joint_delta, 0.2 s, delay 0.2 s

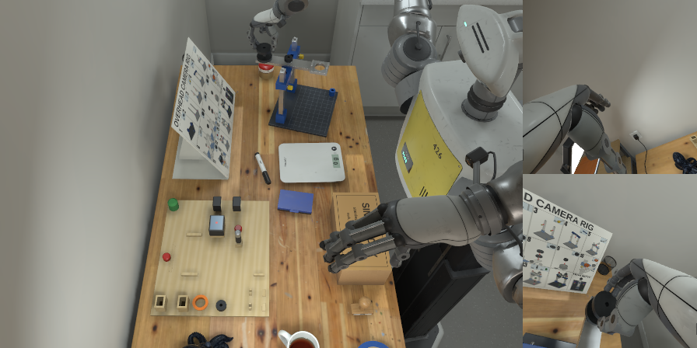R joints 91 127 -120 100 -98 33 -146, 370 -696 263, -3 2 -100, 80 -60 -3, 45, tips 13 17 134, 26 79 136, 7 78 135, -11 46 60. L joints 63 107 4 133 -87 87 -122, 385 287 659, 49 3 -87, -87 -1 -49, 104, tips 9 10 133, 25 -112 135, 6 -113 135, -11 -113 131. Torso joints 923. Base. Camera 571 541 1229, -9 -58 -81, -99 16 0

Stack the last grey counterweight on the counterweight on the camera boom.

R497495494499494490508485t501515498i499492499m500493498r500500500 L498498503500499502500500
